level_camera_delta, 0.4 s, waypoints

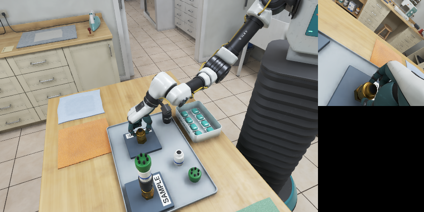R -100 585 549, 0 100 0, -97 0 -25, 19, tips 16 23 124, 15 71 125, 6 44 65, -10 40 58, -21 40 53. Base. Camera 656, -3 64 77, 100 5 0

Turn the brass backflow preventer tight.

R500500500501598500485t501517496i502481495m500500498r500501499l500501499 B500500500
